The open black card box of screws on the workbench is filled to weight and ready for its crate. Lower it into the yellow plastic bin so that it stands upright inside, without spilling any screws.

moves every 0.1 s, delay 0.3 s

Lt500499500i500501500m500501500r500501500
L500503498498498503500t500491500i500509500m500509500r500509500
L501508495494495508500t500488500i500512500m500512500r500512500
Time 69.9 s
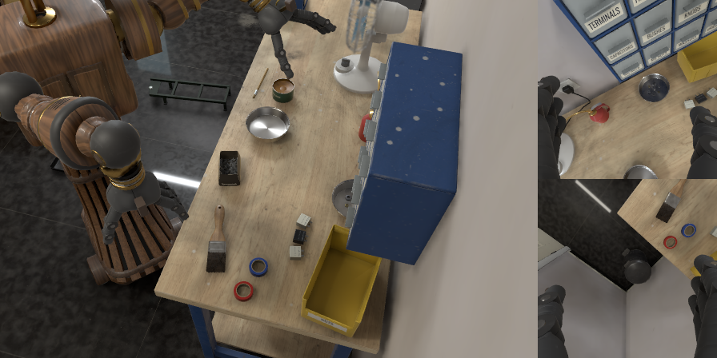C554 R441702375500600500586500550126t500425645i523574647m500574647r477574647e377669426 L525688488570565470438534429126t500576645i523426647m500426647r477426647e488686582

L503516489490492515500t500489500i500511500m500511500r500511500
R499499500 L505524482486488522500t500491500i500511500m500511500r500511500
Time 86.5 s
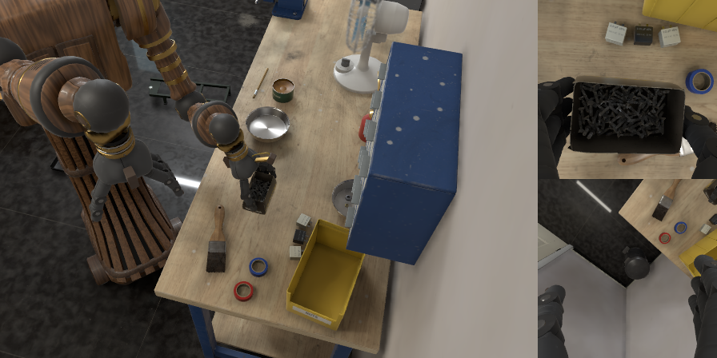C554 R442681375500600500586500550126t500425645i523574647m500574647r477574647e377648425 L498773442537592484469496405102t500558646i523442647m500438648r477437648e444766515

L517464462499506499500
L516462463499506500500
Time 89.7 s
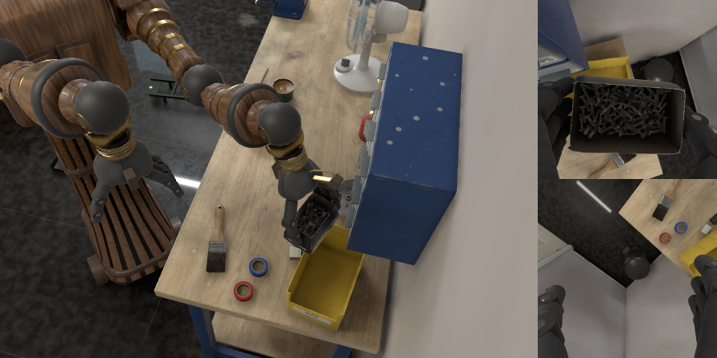C554 R442682374500600500586500550126t500425645i523574647m500574647r477574647e377649425 L524708380531591472442495419102t500558646i523442647m500438648r477437648e464693460

R499524502e500521500 L499522501e500524500
R498523502e501523500 L499521501e500523500
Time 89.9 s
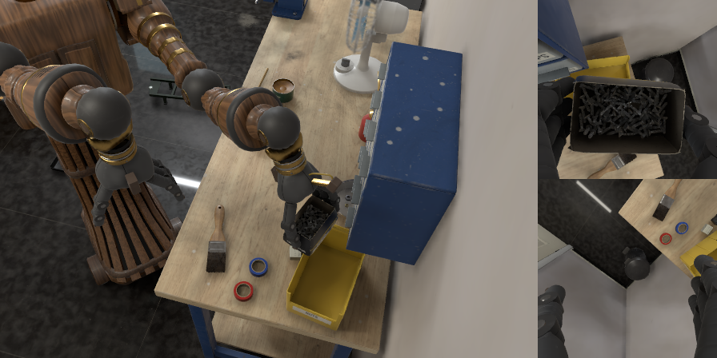C554 R442686374500600500586500550126t500425645i523574647m500574647r477574647e377652425 L524711380531591472442495419102t500558646i523442647m500438648r477437648e464697460

R498521502e500522500 L499518501e500521500
R498521501e500522500 L498518501e500521500
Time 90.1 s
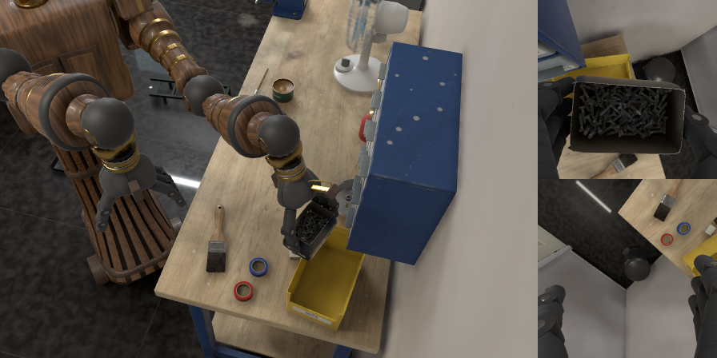C554 R442691374500600500586500550126t500425645i523574647m500574647r477574647e377656426 L524717380531591472442495419102t500558646i523442647m500438648r477437648e464702460

R498521501e500522500 L498518502e500522500
R498520501e500522500 L498518502e500521500
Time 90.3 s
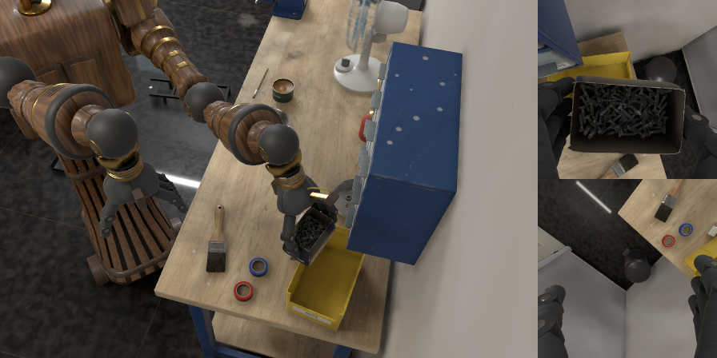C554 R442697374500600500586500550126t500425645i523574647m500574647r477574647e377661426 L524723380531591472442495419102t500558646i523442647m500438648r477437648e464707461

R498520502e500522500 L499518501e500521500
R499520502e500522500 L499518501e500521500
